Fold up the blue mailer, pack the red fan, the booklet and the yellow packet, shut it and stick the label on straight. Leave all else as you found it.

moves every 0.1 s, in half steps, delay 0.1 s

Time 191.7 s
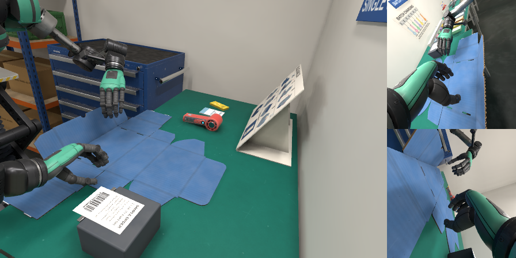C528 R445598363562570535501455589038t515520625i521573625m504573625r488575622l473576610e340562347 L436589424500600494486506599055t515488625i521418625m504418626r487418622l473416610e383563512

R500506497503498500500r500503500 L506602499513500500500
R495514496507498498500t500499500 L495578503
R491520495511498496500 L491548505500500497500
R491516498 L492522504494500485500
R497506500 L491510505490500474500
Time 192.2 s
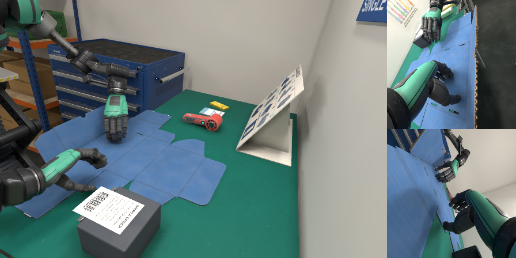C528 R444601362562567540499450586045t515517625i521576625m504576625r488577622l473579609e342562348 L436605424504600498486502599055t515489624i521418625m504418625r487418622l473416610e379566512

L491510505487500469500
R503500503 L491510505487500469500
R507500513 L493510505491500480500
R513500526
R515500533 L500508500m500500499
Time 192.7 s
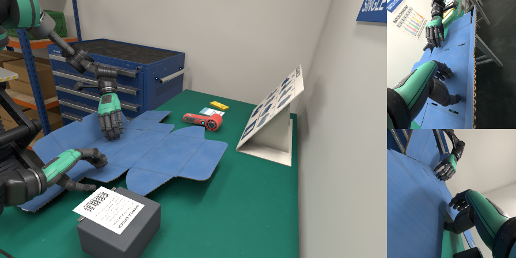C528 R445601365562567540499450586045t515517625i521576625m504576625r488577622l473579609e342562349 L435605425524597490487513598055t514488624i521418625m504418626r487418622l473416610e371567519

R516498531 L502508501500500503500t502500500
R511500522 L504510498506500512500
L507512498510500523500
L508514496510500529500
L508516499511500532500i501500501m500500501
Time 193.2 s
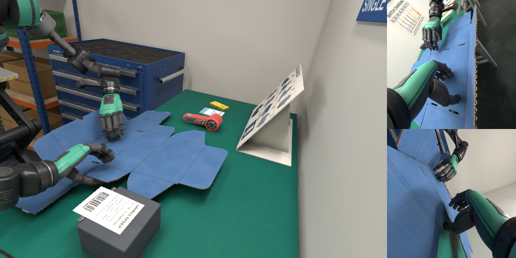C528 R447601369562567540499450587046t515516625i521576625m504576625r488577622l473579609e343562351 L436605425512599495486507599055t514489624i521419625m504418625r487418622l473416610e376567515

Rt500502499 L508518499513500531500t502500501
L506520499513500528500i501499501
L502520501509500520500t502499501
Lt501499500i500497500
Lt499499499
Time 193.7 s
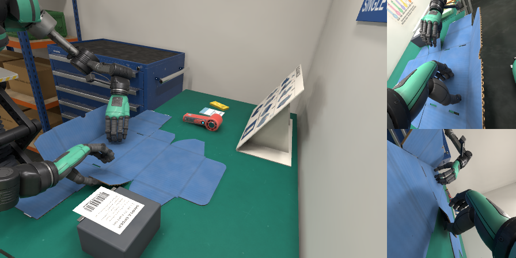C528 R447601369562567540499450586045t516517624i521576625m504576625r488577622l473579609e343562351 L437605424494600500486499599053t516488625i521420625m504419624r487418622l473416610e382566508

Rt499501500
Li500496500m500498502
hold
Lm500498503
R504500498 Li500496501
Rt499501501 Li500496501
hold
